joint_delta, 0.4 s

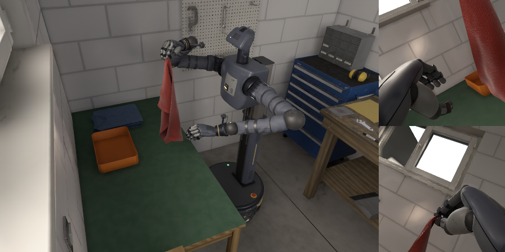R joints 95 19 -50 111 28 -77 62, 550 37 819, 72 43 -55, 56 12 82, 0, tips 14 41 124, 22 52 126, 4 44 124, -13 47 122, -27 49 109. L joints -46 98 20 133 -39 -29 133, 498 239 438, 58 -39 -72, -73 16 -67, 39, tips 15 -20 124, 21 -73 125, 4 -74 125, -12 -74 122, -27 -76 109. Torso joints 744. Base. Camera 1007 1296 1333, -35 -74 -58, -91 42 1

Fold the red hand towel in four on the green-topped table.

R496512509509521514486500t504532484i497479491m501494496r500501500l500500500 L525498503486529552506531t500515500i500484500m500485500r500484500l500485499 B500500500
